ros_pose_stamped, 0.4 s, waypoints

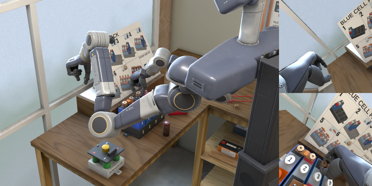R 568 36 148, 0 0 -100, 96 29 0, 13, tips 15 27 124, 17 65 126, 7 45 69, -10 42 61, -22 40 56. L 546 334 324, 0 0 -100, -97 -26 0, 14, tips 15 -26 125, 15 -67 125, 6 -44 74, -10 -40 66, -22 -39 59. Base. Camera -666 954 1085, 68 -51 -52, -60 -80 1
right_pose: {position: {x: 0.5677, y: 0.0357, z: 0.1477}, orientation: {x: -0.597, y: -0.802, z: 0.001, w: 0.002}}
right_gripper: {position: 0.0128}
right_thumb: {thumb_x: 0.0153, thumb_y: 0.0270, thumb_z: 0.1245}
right_index: {index_x: 0.0169, index_y: 0.0649, index_z: 0.1256}
right_middle: {middle_x: 0.0067, middle_y: 0.0448, middle_z: 0.0695}
right_ring: {ring_x: -0.0097, ring_y: 0.0421, ring_z: 0.0614}
right_little: {little_x: -0.0218, little_y: 0.0405, little_z: 0.0561}
left_pose: {position: {x: 0.5465, y: 0.3340, z: 0.3238}, orientation: {x: -0.794, y: 0.608, z: -0.002, w: 0.002}}
left_gripper: {position: 0.0138}
left_thumb: {thumb_x: 0.0154, thumb_y: -0.0265, thumb_z: 0.1246}
left_index: {index_x: 0.0153, index_y: -0.0669, index_z: 0.1252}
left_middle: {middle_x: 0.0065, middle_y: -0.0436, middle_z: 0.0741}
left_ring: {ring_x: -0.0097, ring_y: -0.0400, ring_z: 0.0658}
left_little: {little_x: -0.0215, little_y: -0.0388, little_z: 0.0594}
base: {forward: 0.0000, left: 0.0000, turn_left: 0.000}

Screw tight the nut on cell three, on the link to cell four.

right_pose: {position: {x: 0.5678, y: 0.0354, z: 0.1478}, orientation: {x: -0.597, y: -0.802, z: 0.001, w: 0.002}}
right_gripper: {position: 0.0000}
right_thumb: {thumb_x: 0.0052, thumb_y: 0.0383, thumb_z: 0.1236}
right_index: {index_x: 0.0272, index_y: 0.0537, index_z: 0.1244}
right_middle: {middle_x: 0.0066, middle_y: 0.0447, middle_z: 0.0686}
right_little: {little_x: -0.0216, little_y: 0.0405, little_z: 0.0562}
left_pose: {position: {x: 0.5466, y: 0.3337, z: 0.3238}, orientation: {x: -0.794, y: 0.608, z: -0.001, w: 0.002}}
left_thumb: {thumb_x: 0.0155, thumb_y: -0.0263, thumb_z: 0.1247}
left_index: {index_x: 0.0151, index_y: -0.0668, index_z: 0.1251}
left_middle: {middle_x: 0.0064, middle_y: -0.0436, middle_z: 0.0738}
left_ring: {ring_x: -0.0097, ring_y: -0.0402, ring_z: 0.0657}
left_little: {little_x: -0.0211, little_y: -0.0388, little_z: 0.0587}
base: {forward: 0.0000, left: -0.0001, turn_left: 0.000}
